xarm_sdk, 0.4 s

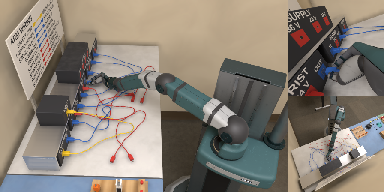R -145 -845 830, 37 -82 -43, -92 -39 -5, 3, tips 15 33 124, 16 58 126, 6 45 63. Base. Camera 828 -20 1814, -68 -33 -66, -44 90 1
arm.set_servo_cartesian([-145.1, -845.1, 830.2, -173.4, -64.6, -73.0])
arm.set_gripper_position(25)
arm.move_thumb(15.0, 33.4, 123.9)
arm.move_index(16.1, 57.5, 125.5)
arm.move_middle(6.4, 45.1, 63.2)
base.move(0.0, 0.0, 0.0)

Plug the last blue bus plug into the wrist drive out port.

arm.set_servo_cartesian([-142.1, -846.8, 833.9, -173.5, -64.5, -73.0])
arm.set_gripper_position(0)
arm.move_thumb(18.4, 64.3, 110.0)
arm.move_index(21.9, 27.1, 109.5)
arm.move_middle(6.3, 44.3, 63.8)
